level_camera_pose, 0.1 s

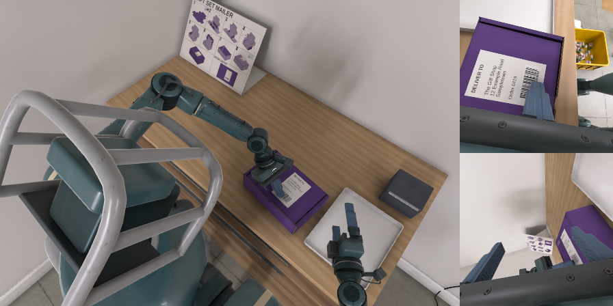R 299 781 285, 15 18 97, -4 98 -18, 110. L 149 873 410, 37 82 -44, -77 1 -64, 0. Base. Camera 1811, -1 84 55, 100 2 0
R575695321515518597496598482110 L537718353537582456423501436000 B500500500

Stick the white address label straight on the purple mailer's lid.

L535712355539582457425501433040
